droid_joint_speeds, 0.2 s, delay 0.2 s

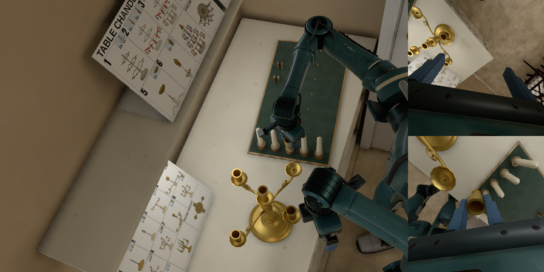R joints 94 69 -92 125 -88 91 32, 363 -275 254, 0 -1 -100, 41 -91 1, 31. L joints 153 21 -120 78 -35 103 -133, 398 122 582, 0 0 -100, 0 100 0, 110. Torso joints 495. Base. Camera 525 443 1626, 7 -52 -85, -95 22 -21

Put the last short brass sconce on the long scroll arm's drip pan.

[-0.05, -0.37, 0.01, -0.08, -0.04, -0.03, 0.29, 1.00, 0.00, 0.00, 0.00, 0.00, 0.00, 0.00, 0.00, 0.00, 0.000, 0.000, 0.000, 0.00]
